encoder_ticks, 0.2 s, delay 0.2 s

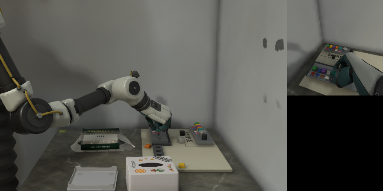R joints 14 15 90 3 -56 62, 572 -339 48, 40 35 -85, 66 -75 0, 12, tips 15 28 124, 15 66 125, 6 44 74, -10 40 66, -21 39 59. Torso joints 345. Camera -384 -1154 411, 72 67 -19, 68 -73 1
2210,2217,3074,2079,1406,2755,12,15,28,124,15,66,125,6,44,74,-10,40,66,-21,39,59,345

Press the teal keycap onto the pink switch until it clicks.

2210,2217,3074,2080,1406,2755,6,15,30,124,16,59,126,6,44,74,-10,40,66,-21,39,60,345
